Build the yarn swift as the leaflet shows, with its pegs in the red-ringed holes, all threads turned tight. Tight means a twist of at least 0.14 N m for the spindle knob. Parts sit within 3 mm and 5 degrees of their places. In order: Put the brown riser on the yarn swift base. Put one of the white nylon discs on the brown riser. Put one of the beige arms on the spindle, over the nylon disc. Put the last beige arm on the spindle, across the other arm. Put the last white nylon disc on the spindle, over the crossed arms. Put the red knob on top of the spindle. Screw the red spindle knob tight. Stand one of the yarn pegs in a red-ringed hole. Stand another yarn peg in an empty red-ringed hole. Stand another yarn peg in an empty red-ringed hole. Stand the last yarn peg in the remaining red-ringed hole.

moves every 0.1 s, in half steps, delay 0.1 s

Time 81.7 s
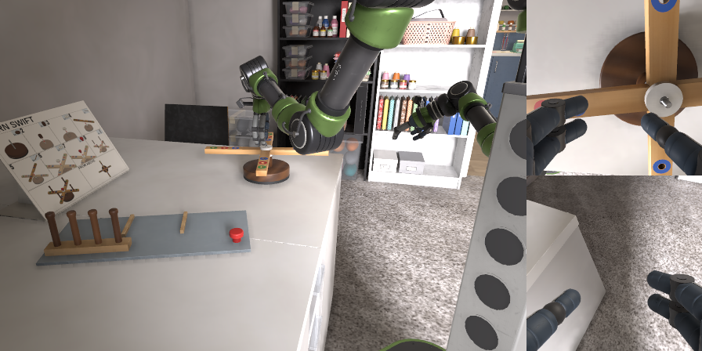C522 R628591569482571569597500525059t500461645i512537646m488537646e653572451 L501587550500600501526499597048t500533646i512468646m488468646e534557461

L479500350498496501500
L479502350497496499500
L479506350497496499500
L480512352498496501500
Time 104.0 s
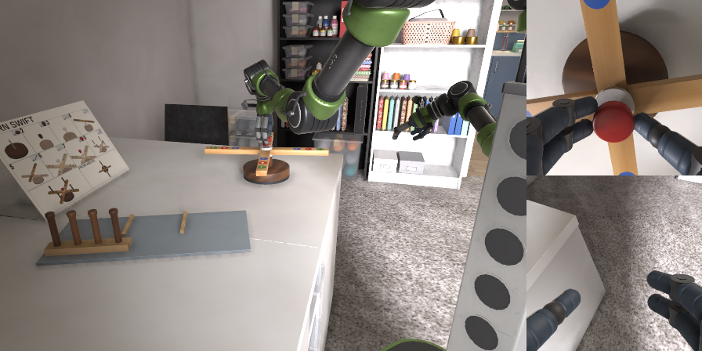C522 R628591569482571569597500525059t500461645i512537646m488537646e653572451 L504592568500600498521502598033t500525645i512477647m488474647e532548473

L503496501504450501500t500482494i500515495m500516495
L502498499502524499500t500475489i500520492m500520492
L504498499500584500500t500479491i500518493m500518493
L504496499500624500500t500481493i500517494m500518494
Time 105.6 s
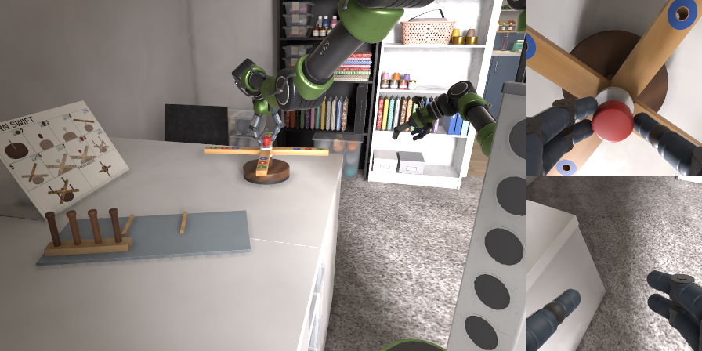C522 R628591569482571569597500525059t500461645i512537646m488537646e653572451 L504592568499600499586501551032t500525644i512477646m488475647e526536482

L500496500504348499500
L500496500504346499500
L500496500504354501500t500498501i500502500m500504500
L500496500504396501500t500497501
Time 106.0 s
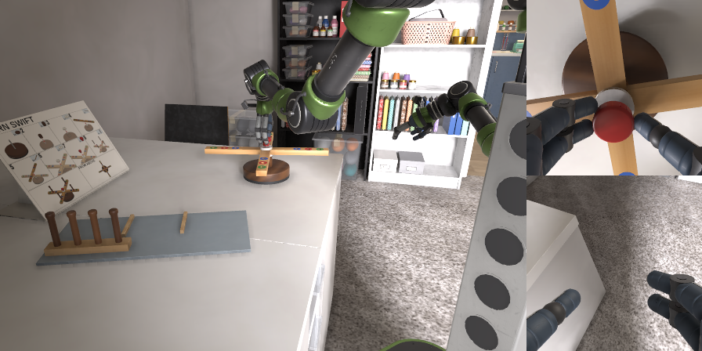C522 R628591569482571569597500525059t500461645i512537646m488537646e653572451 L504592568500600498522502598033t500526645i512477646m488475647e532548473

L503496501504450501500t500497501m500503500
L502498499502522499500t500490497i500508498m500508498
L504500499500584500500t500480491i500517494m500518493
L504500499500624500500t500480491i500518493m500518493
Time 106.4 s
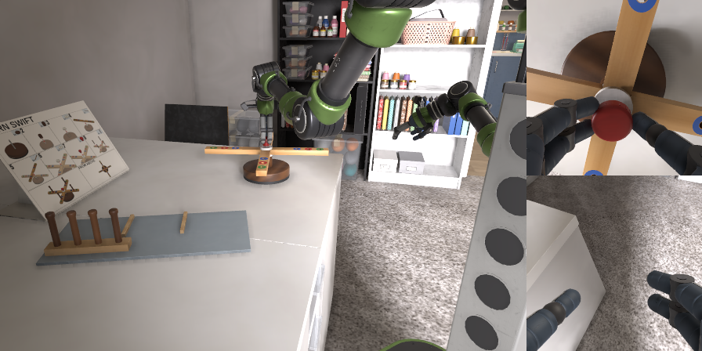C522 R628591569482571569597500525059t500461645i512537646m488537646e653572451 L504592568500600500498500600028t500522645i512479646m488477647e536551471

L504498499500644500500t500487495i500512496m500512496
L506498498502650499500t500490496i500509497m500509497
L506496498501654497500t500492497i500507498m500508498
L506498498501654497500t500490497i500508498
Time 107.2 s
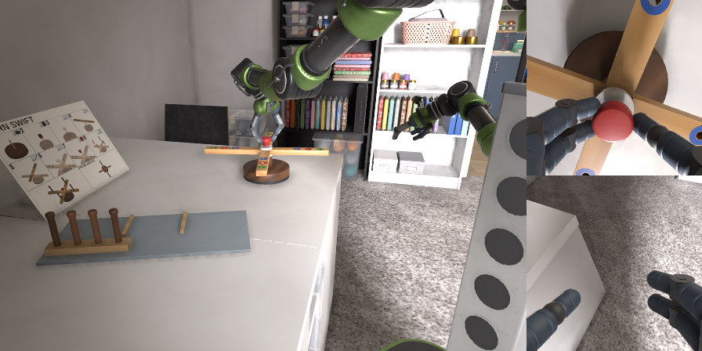C522 R628591569482571569597500525059t500461645i512537646m488537646e653572451 L504592568499600500598501518027t500523644i512480646m488478646e524530486

L501498497502416499500t500502500
L499498498500374500500
L499498498502356499500
L500496500502350499500
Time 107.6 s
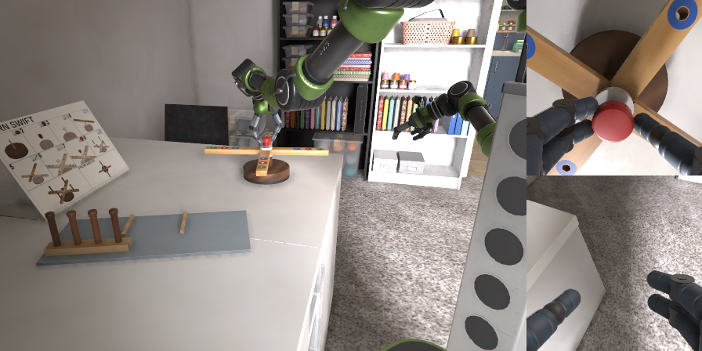C522 R628591569482571569597500525059t500461645i512537646m488537646e653572451 L504592568499600499586501551032t500525644i512477646m488476646e526536482

L500496500504348499500
L500496500504346499500
L500496500504354501500t500499501i500501500m500503500
L500496500504394501500t500498501
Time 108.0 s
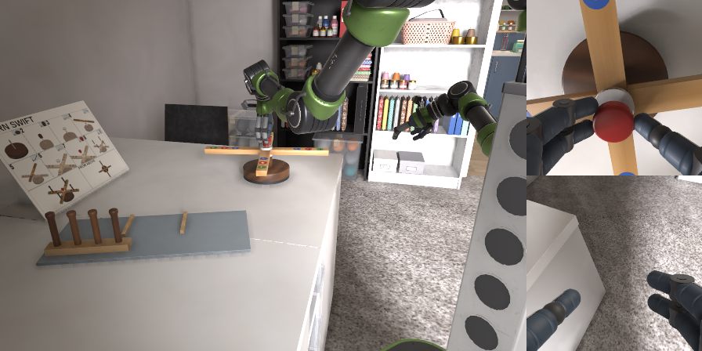C522 R628591569482571569597500525059t500461645i512537646m488537646e653572451 L504592568500600498522501598032t500526644i512477646m488476646e532548473

L503496501504450501500t500497500i500503500m500504500
L502498499502524499500t500484495i500513496m500513496
L504500499500584500500t500475489i500521493m500521492
L504500499500624500500i500520492m500521492
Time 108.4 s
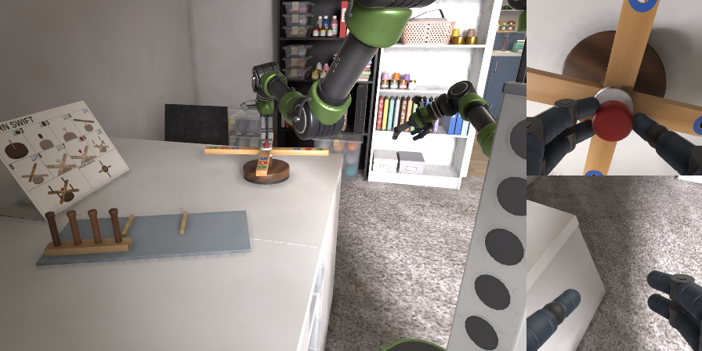C522 R628591569482571569597500525059t500461645i512537646m488537646e653572451 L504592568500600500498500600027t500523644i512479646m488478646e536551471

L504498499500644500500t500478491i500519493m500520493
L506498498502652499500t500479492i500518494m500519494
L506498498501654497500t500480492i500517494m500518494
L505498496501654497500t500481493m500517494
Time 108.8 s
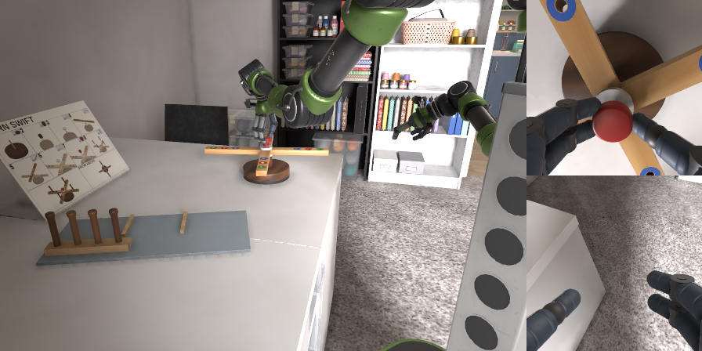C522 R628591569482571569597500525059t500461645i512537646m488537646e653572451 L504592568498600499566502575026t500522644i512480646m488479646e530545475

L505498496501646497500t500482494i500516495m500516495
L505496496501608496500t500483494i500515495
L505496496501564496500t500486495i500513496m500514496
Lt500487496i500512496m500513496
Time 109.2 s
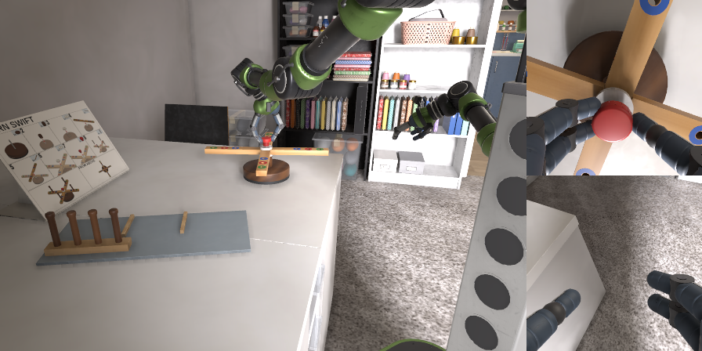C522 R628591569482571569597500525059t500461645i512537646m488537646e653572451 L505592568499600500599501513026t500522644i512480646m488478646e524530486

hold
Lt500485495i500514495m500514495
Li500514496
Lt500489497i500510497m500511497
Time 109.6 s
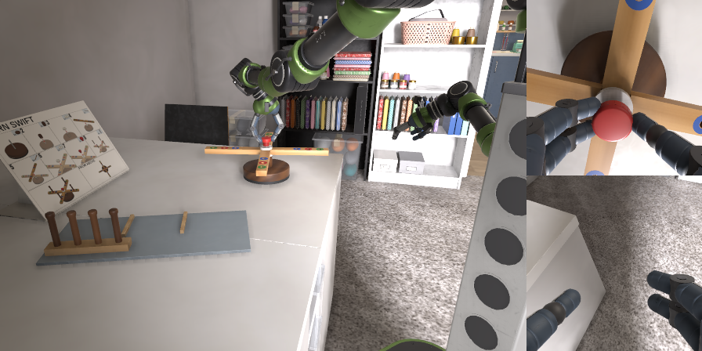C522 R628591569482571569597500525059t500461645i512537646m488537646e653572451 L505592568500600500600500506026t500522644i512480646m488478646e523526488

L503498497500496500500t500496499i500504499m500504499
L503498497500486500500t500501500i500499500m500499500
L501498497501448502500t500502500i500498500m500498500
L499500498501406502500t500503500i500498500m500498500
L499500498501370502500
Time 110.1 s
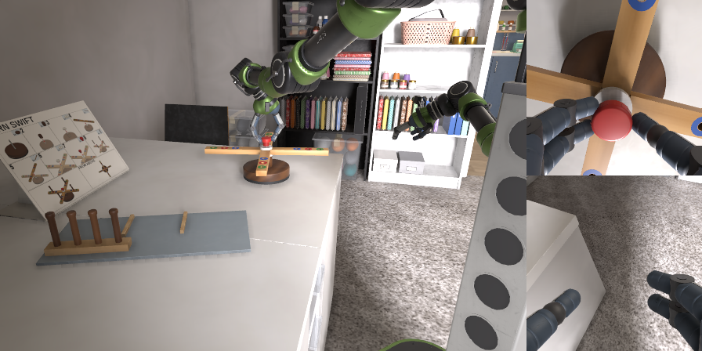C522 R628591569482571569597500525059t500461645i512537646m488537646e653572451 L505592568500600500599500512030t500524644i512478646m488476647e524528487

L499498498502354499500
L500496500504348499500
L500496500504348499500
L500496500504346499500
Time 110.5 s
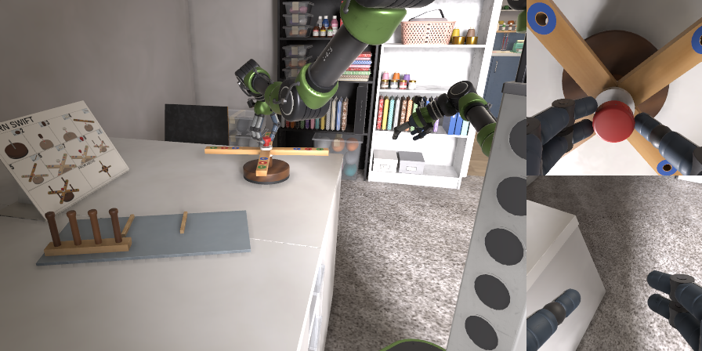C522 R628591569482571569597500525059t500461645i512537646m488537646e653572451 L504592568499600498567502574033t500526644i512477646m488475647e529543477

L500496500504354501500t500498501i500502500m500504500
L500496500504394501500t500497501
L503496501504450501500t500498500m500503499
L502496499502524499500t500489496i500510497m500510497
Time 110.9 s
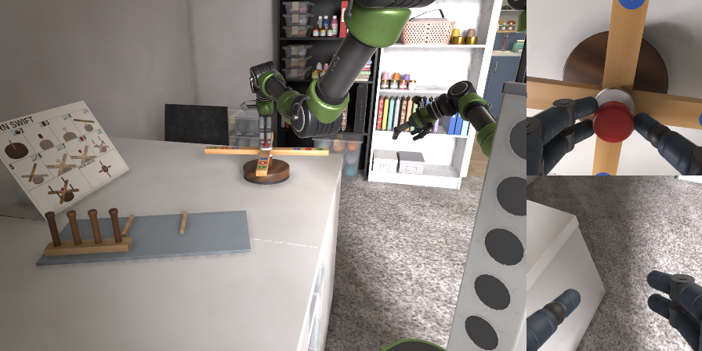C522 R628591569482571569597500525059t500461645i512537646m488537646e653572451 L504592568500600498503502600032t500525645i512477646m488476647e535551471

L504498499500584500500t500481492i500516495m500517494
L504498499500624500500t500484494i500514495m500515495
L504498499502644499500t500486495i500512496m500513496
L504498499502652499500t500485495i500513496m500514496
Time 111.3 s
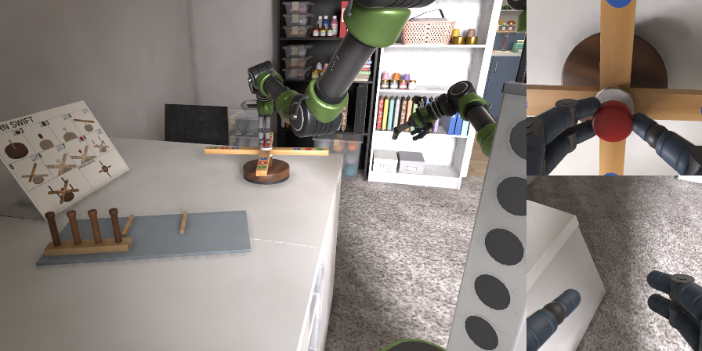C522 R628591569482571569597500525059t500461645i512537646m488537646e653572451 L504592568499600499522501598026t500522644i512480646m488479646e533549472

L506498498501654497500t500483494i500514495m500515495
L506498498501654497500t500482493i500515495m500516495
L505496496501646497500t500488496i500510497m500511497
L505496496502606495500t500496499i500504499m500504499
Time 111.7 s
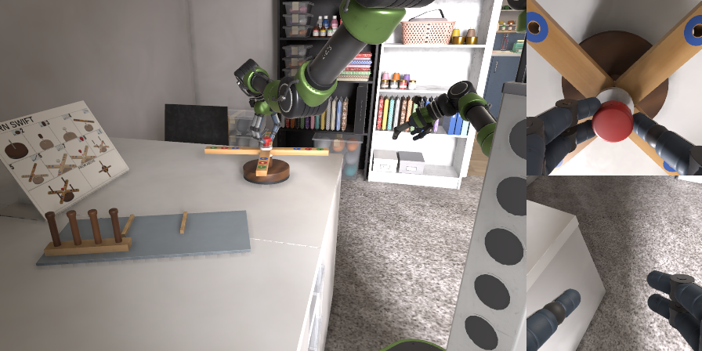C522 R628591569482571569597500525059t500461645i512537646m488537646e653572451 L504592568498600499586502551026t500522644i512480646m488479646e526538481

L503496497501552496500t500501500i500499500m500499500
L501498497501476497500t500502500i500498500m500498500
L501498497500416500500t500502500i500498500m500498500
L499498498500374500500
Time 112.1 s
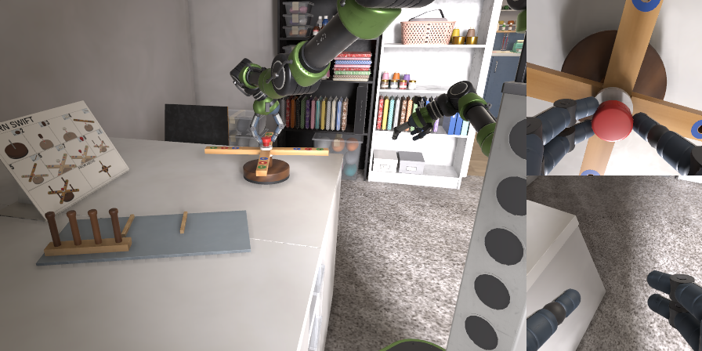C522 R628591569482571569597500525059t500461645i512537646m488537646e653572451 L505592568500600500599500514030t500524644i512478646m488476647e524528487

L499496498502356499500t500501500
L500496500502350499500
L500496500504348499500
L502496499504346499500
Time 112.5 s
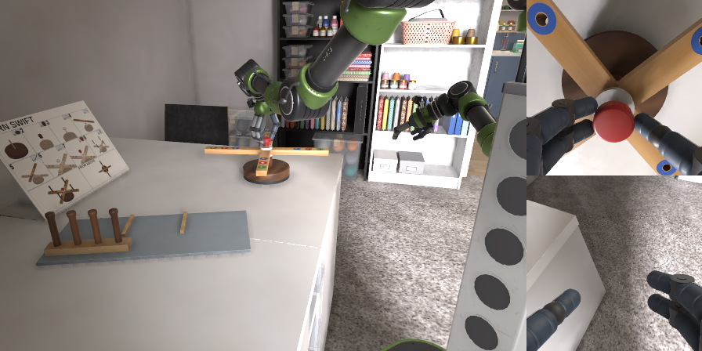C522 R628591569482571569597500525059t500461645i512537646m488537646e653572451 L504592568499600499574501567033t500526644i512477646m488476646e529543477

L500496500504354501500t500498501i500502500m500503500
L500496500504396501500
L503498501504450501500t500497501
L502498499502524499500t500496499i500503499m500504499
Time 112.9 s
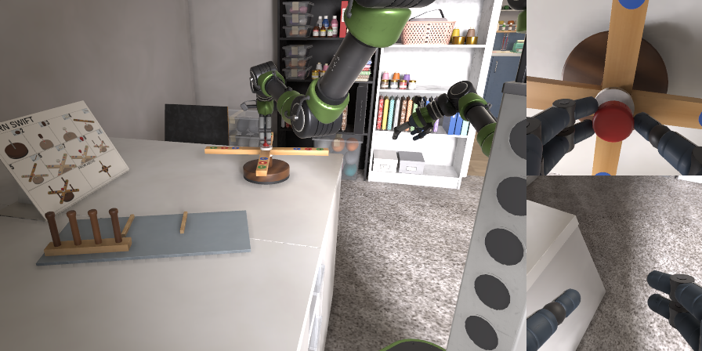C522 R628591569482571569597500525059t500461645i512537646m488537646e653572451 L504592568500600499497501600031t500525645i512478646m488476647e535551471

L504500499500584500500t500485494i500512496m500513495
L504500499500624500500t500476489i500519493m500521492
L504498499500644500500t500479491i500517494m500518494
L504498499502650499500i500517495
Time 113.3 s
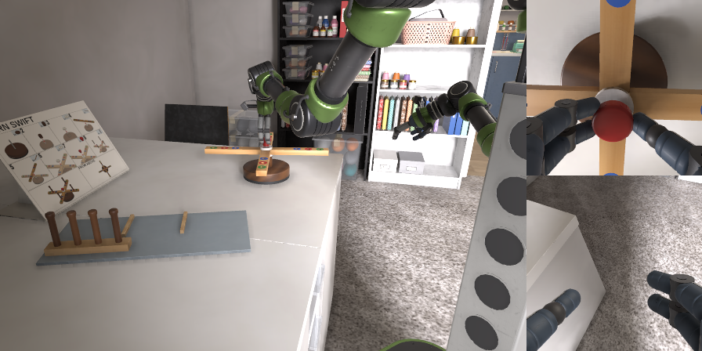C522 R628591569482571569597500525059t500461645i512537646m488537646e653572451 L504592568500600499513501599027t500522644i512479646m488478646e533549472

L504496499501654497500
L503496497501654497500t500481493i500516495
L505496496501646497500t500486495i500512496m500513496
L505496496501606496500t500495499i500504499m500504499
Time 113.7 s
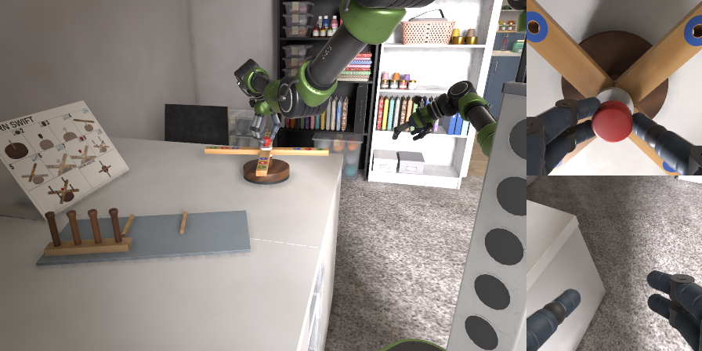C522 R628591569482571569597500525059t500461645i512537646m488537646e653572451 L504592568498600499586502551026t500522644i512480646m488478646e526538481

L503496497501552496500t500501500i500499500m500499500
L501498497501478497500t500502500i500498500m500498500
L501498497500416500500i500498500m500498500
L499498498500376500500
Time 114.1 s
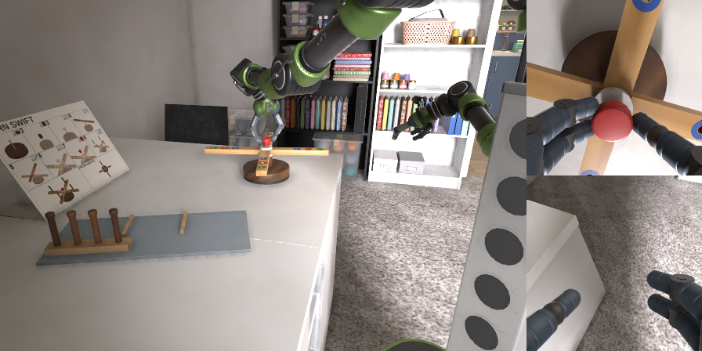C522 R628591569482571569597500525059t500461645i512537646m488537646e653572451 L505592568500600500599500512029t500523644i512478646m488477646e524528487

L499498498502356499500
L499496498502350499500
L499498498504348499500
L500496500504346499500
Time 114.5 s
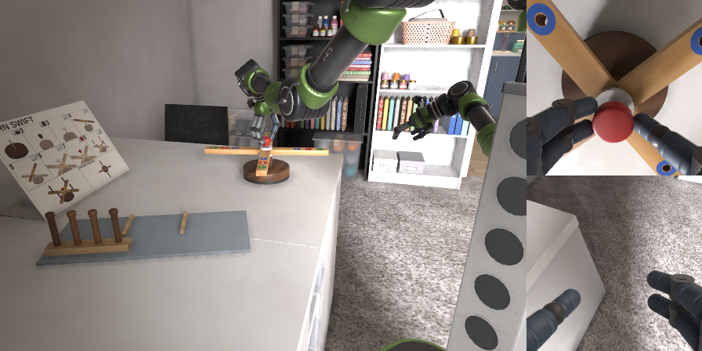C522 R628591569482571569597500525059t500461645i512537646m488537646e653572451 L504592568499600499567502575032t500525644i512477646m488475646e529543477

L500498500504354499500t500503501i500502500m500503500
L500496500504396501500t500495499i500505499m500505499
L502496499504450501500t500483495i500513496m500514496
L502496499503524501500t500471488i500521492m500522492
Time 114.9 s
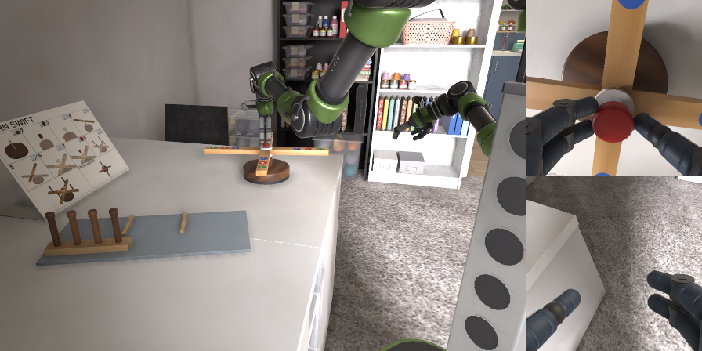C522 R628591569482571569597500525059t500461645i512537646m488537646e653572451 L504592568500600499503501600032t500526645i512477646m488476646e535551471

L504498501500584500500t500472487i500523491m500524491
L506498498500624500500t500474488
L506498498500644500500t500477490i500520493m500522492
L506498498502650499500t500478491i500518494m500520493
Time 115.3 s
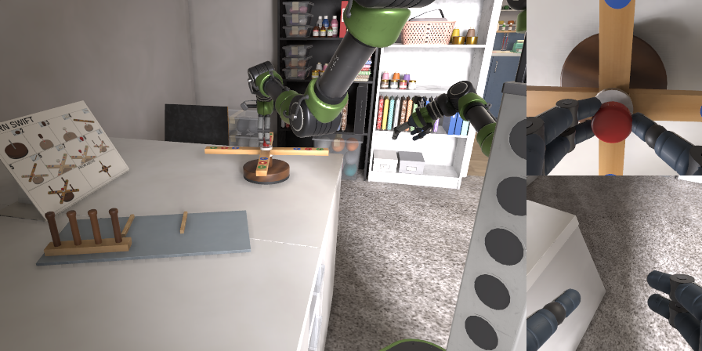C522 R628591569482571569597500525059t500461645i512537646m488537646e653572451 L504592568499600499522501598025t500521644i512481645m488478646e533549472

L505498496501654497500t500480492i500516494m500518494
L505498496501654497500t500481493i500516494m500517494
L506498494501648496500t500482494i500515495m500517495
L506496494501608496500t500483494i500514495m500516495
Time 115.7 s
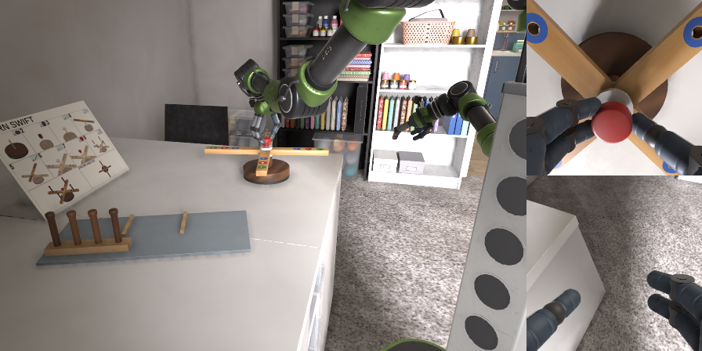C522 R628591569482571569597500525059t500461645i512537646m488537646e653572451 L504592568498600500586502552025t500521644i512480646m488478646e527538480

L504496494501564496500
Lt500484494m500515495
Li500513496
Lt500485495
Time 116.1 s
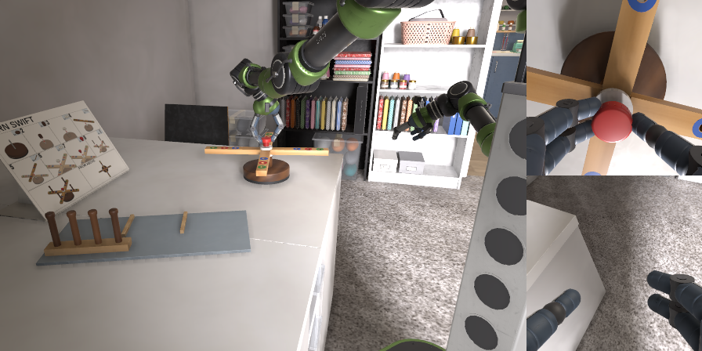C522 R628591569482571569597500525059t500461645i512537646m488537646e653572451 L505592568500600501600500507026t500522644i512480646m488478646e523527488

hold
Lt500489497i500510497m500511497
L502498495498496501500t500496499i500503499m500504499
L502498495498486501500t500501500i500499500m500499500
